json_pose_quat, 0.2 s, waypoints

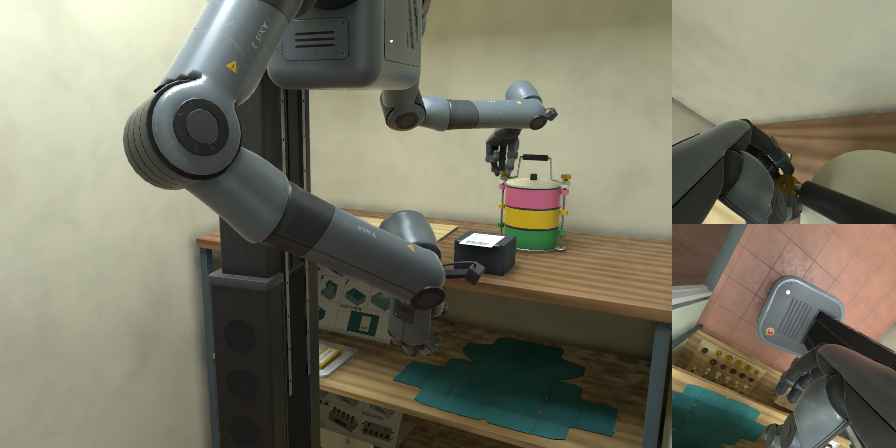R 190 -6 886, 14 92 -36, -29 -31 -91, 35, tips 17 21 124, 26 72 125, 6 73 124, -15 73 121. L 220 768 1044, 0 -1 -100, 56 -83 1, 21, tips 17 -26 124, 25 -65 125, 6 -61 125, -13 -40 66. Base. Camera 355 -883 1244, -35 91 -21, 93 36 -1
{"right": {"position": [0.190, -0.006, 0.886], "rotation": [0.567, -0.808, 0.160, 0.025], "gripper": 0.035, "thumb": [0.017, 0.021, 0.124], "index": [0.026, 0.072, 0.125], "middle": [0.006, 0.073, 0.124], "ring": [-0.015, 0.073, 0.121]}, "left": {"position": [0.220, 0.768, 1.044], "rotation": [0.007, 0.956, 0.292, -0.003], "gripper": 0.021, "thumb": [0.017, -0.026, 0.124], "index": [0.025, -0.065, 0.125], "middle": [0.006, -0.061, 0.125], "ring": [-0.013, -0.040, 0.066]}, "base": [0.000, 0.000, 0.000]}

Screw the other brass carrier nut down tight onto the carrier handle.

{"left": {"position": [0.221, 0.767, 1.044], "rotation": [0.007, 0.974, 0.227, -0.004], "gripper": 0.002, "thumb": [0.019, -0.048, 0.117], "index": [0.024, -0.056, 0.122], "middle": [0.006, -0.054, 0.121], "ring": [-0.013, -0.040, 0.064]}}
